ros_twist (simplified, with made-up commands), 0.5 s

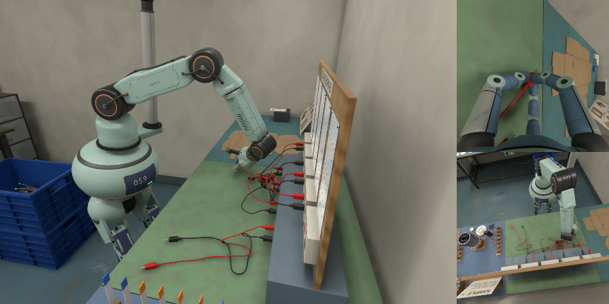R 298 350 33, -67 38 -64, 13 90 40, 7, tips 0 -13 145, 6 3 143, -11 9 146. Base. Camera 860 -543 556, -52 75 -40, 82 57 -1

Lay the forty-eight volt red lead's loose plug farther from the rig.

twist: {linear: {x: 0.004, y: -0.012, z: 0.026}, angular: {x: 0.01, y: 0.01, z: -0.21}}
gripper: {position: 0.000}
thumb: {thumb_x: 0.000, thumb_y: 0.007, thumb_z: -0.003}
index: {index_x: -0.014, index_y: -0.008, index_z: -0.008}
middle: {middle_x: 0.006, middle_y: -0.006, middle_z: -0.004}
cmd_vel: {linear: {x: 0.000, y: 0.000}, angular: {z: 0.000}}
